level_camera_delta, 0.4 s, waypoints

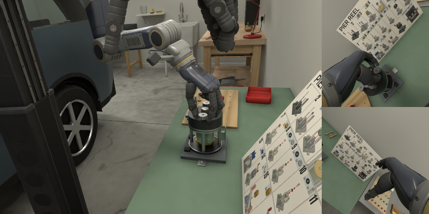R 1 40 257, 0 100 0, 100 0 -8, 96, tips 15 -12 123, 21 106 124, 4 106 125, -13 107 122, -28 104 102. L 90 295 577, 0 100 0, -83 0 55, 27, tips 15 -25 124, 24 -67 125, 6 -68 125, -10 -42 57, -22 -42 51. Base. Camera 1288, -3 42 91, 100 8 0

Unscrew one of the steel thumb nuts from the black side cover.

R500500500 L500500500500591500499t500500500i500499500m500500500r500501508l500502506
